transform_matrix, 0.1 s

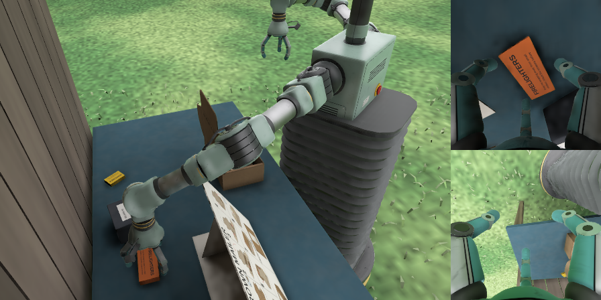R 427 -179 289, 0 0 -100, -34 94 0, 97, tips 0 -56 146, 49 28 146, -49 28 146. L 206 802 33, 2 6 -100, 57 82 6, 105, tips 0 61 147, 52 -30 147, -52 -30 147. Base. Camera -345 1076 853, 53 -60 -61, -77 -64 -3
right matrix: -0.941 -0.338 -0.003 0.427 -0.338 0.941 0.000 -0.179 0.002 0.001 -1.000 0.289; gripper: 0.097; thumb: 0.000 -0.056 0.146; index: 0.049 0.028 0.146; middle: -0.049 0.028 0.146
left matrix: -0.824 0.567 0.019 0.206 0.567 0.822 0.059 0.802 0.018 0.059 -0.998 0.033; gripper: 0.105; thumb: 0.000 0.061 0.147; index: 0.052 -0.030 0.147; middle: -0.052 -0.030 0.147
base: 0.000 0.000 0.000

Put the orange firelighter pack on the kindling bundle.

right matrix: -0.941 -0.338 -0.003 0.427 -0.338 0.941 0.001 -0.179 0.002 0.002 -1.000 0.289; gripper: 0.098; thumb: 0.000 -0.057 0.146; middle: -0.049 0.029 0.146
left matrix: -0.824 0.566 0.020 0.207 0.567 0.822 0.062 0.802 0.018 0.062 -0.998 0.018; thumb: 0.000 0.060 0.147; index: 0.052 -0.031 0.147
